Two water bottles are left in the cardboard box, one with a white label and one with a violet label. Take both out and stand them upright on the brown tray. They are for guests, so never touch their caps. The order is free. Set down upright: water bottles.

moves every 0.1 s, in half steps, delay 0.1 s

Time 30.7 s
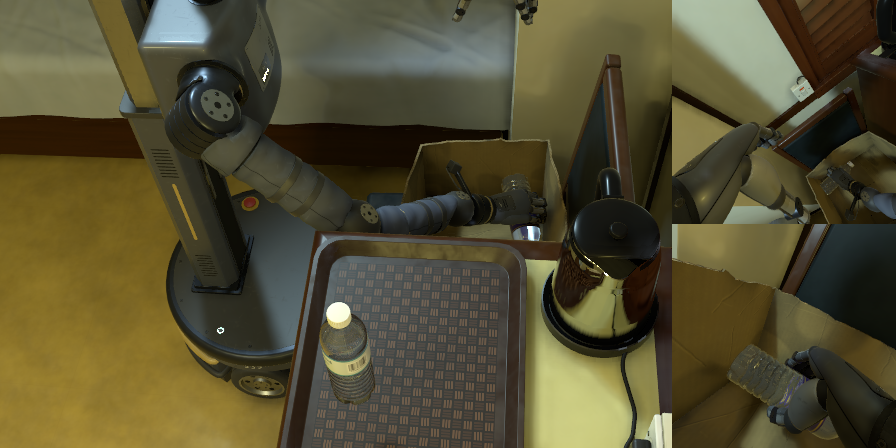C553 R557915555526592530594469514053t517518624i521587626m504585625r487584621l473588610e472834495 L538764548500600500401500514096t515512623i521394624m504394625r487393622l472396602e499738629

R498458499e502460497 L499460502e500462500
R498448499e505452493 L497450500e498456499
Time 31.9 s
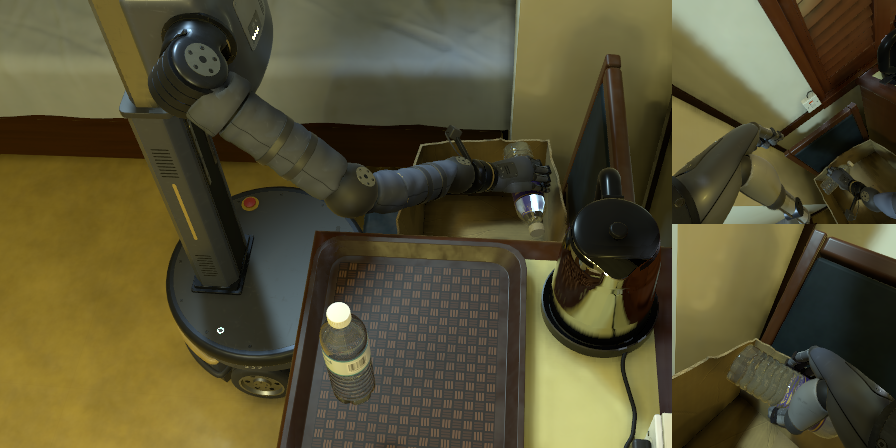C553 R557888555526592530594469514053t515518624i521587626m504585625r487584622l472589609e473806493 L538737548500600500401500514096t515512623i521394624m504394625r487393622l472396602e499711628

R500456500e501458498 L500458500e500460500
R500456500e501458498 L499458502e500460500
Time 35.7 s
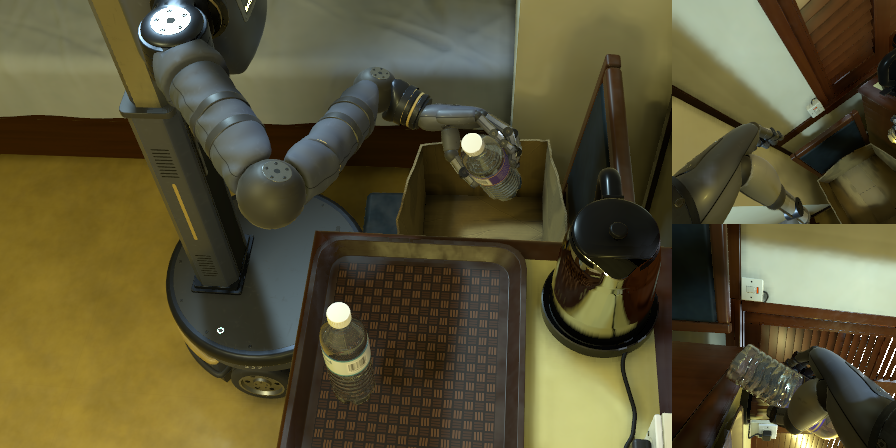C553 R530779476535545418593474526053t517518624i521587626m504585625r488583622l472589609e452740443 L538722548500600500401500514096t515512623i521394624m504394625r487393622l472396602e499695629

R484460443471516517500e484472491
R483468434471516517500t499535488e478478490
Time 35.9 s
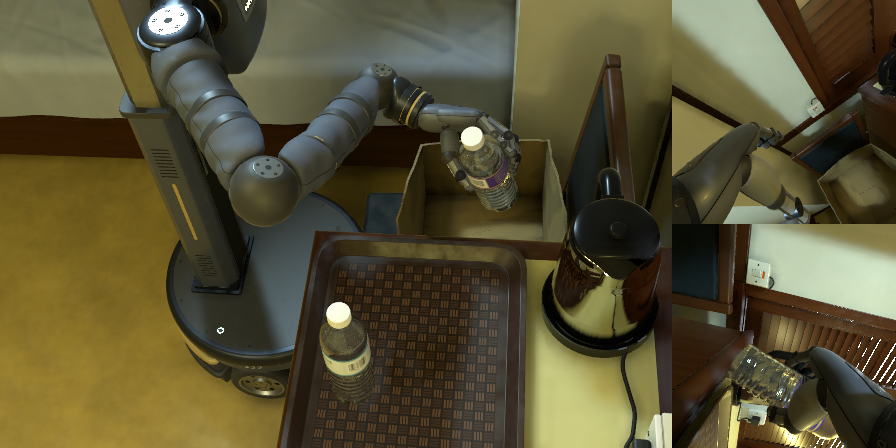C553 R528774470528538412596483523053t517518624i521587626m504585625r488583622l472589609e450737442 L538721548500600500401500514096t515512623i521394624m504394625r487393622l472396602e499695629

R479474425473514518500
R475484414476514517500
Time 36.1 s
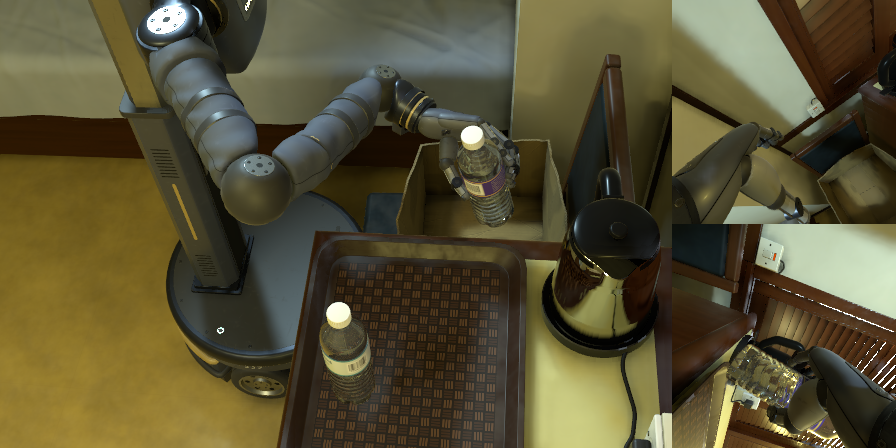C553 R526772464522531408597490520053t517518624i521587626m504585625r488583622l472589609e448735440 L538722548500600500401500514096t515512623i521394624m504394625r487393622l472396602e500695629

R472496407481512513500
R475514414486508510500
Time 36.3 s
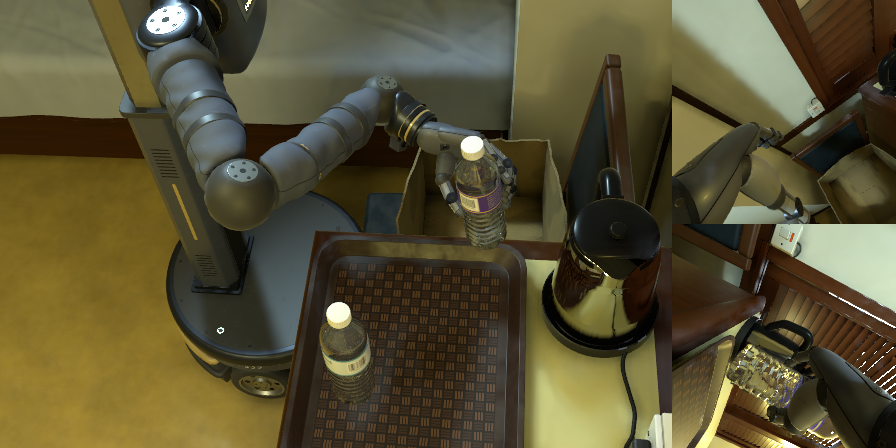C553 R523770454515524404599498515052t517518624i521587626m504585625r488583622l472589609e443734438 L538722548500600500401500514096t515512623i521394624m504394625r487393622l472396602e500695629

R478526426492504504500
R486532451
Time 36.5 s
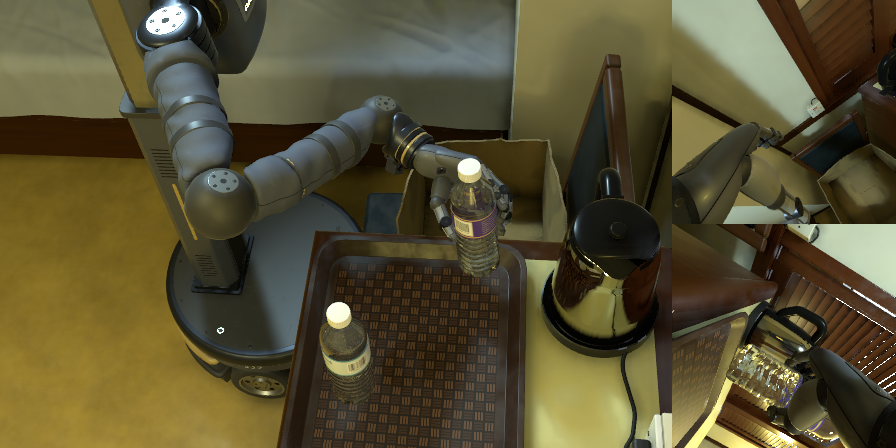C553 R520772442510518402599503511052t517518624i521587626m504585625r488583622l472589609e436735436 L538721548500600500401500514096t515512623i521394624m504394625r487393622l472396602e500695629

R491528472499500502500
R495516489t498535489
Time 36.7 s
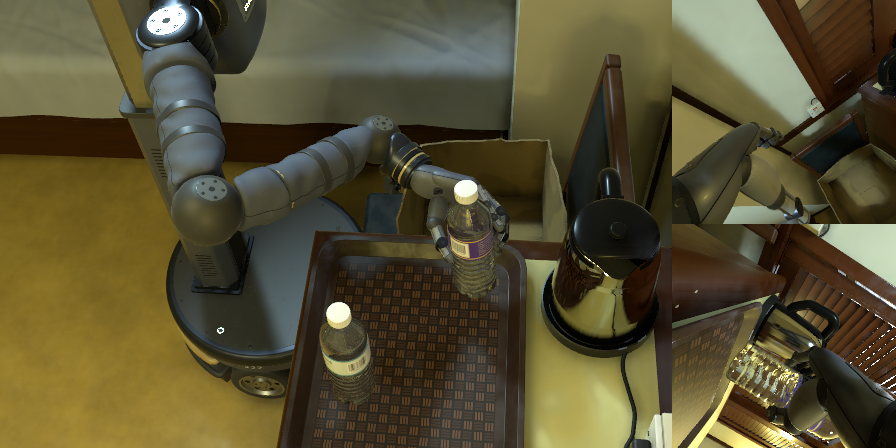C553 R519775438510518402599503511052t517518624i521587626m504585625r488583622l472589609e431737435 L538721548500600500401500514096t515512623i521394624m504394625r487393622l472396602e500695629

hold
hold
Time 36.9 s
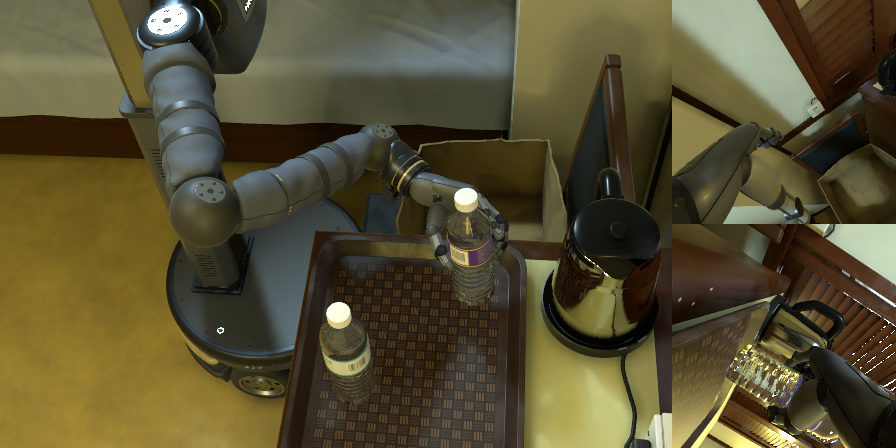C553 R518777436510517402599505511052t517518624i521587626m504585625r488583622l472589609e430737435 L538722548500600500401500514096t515512623i521394624m504394625r487393622l472396602e500695629

R499496502501500498500
R499496502
hold
